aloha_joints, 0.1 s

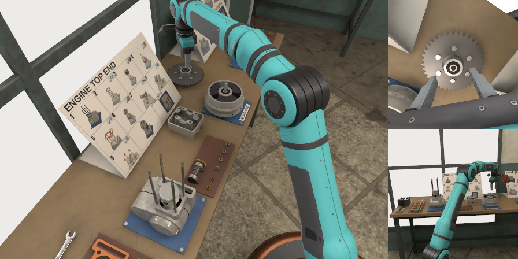R joints 6 34 63 0 83 102, 976 -103 103, 0 0 -100, 95 -32 0, 64. Base. Camera 204 405 754, 52 -38 -77, -58 -82 1
[0.112, 0.587, 1.096, -0.001, 1.453, 1.787, 0.58, 0.000, 0.000, 0.000]

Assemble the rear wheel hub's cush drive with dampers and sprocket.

[0.112, 0.590, 1.143, -0.001, 1.403, 1.787, 0.58, 0.000, 0.000, 0.000]
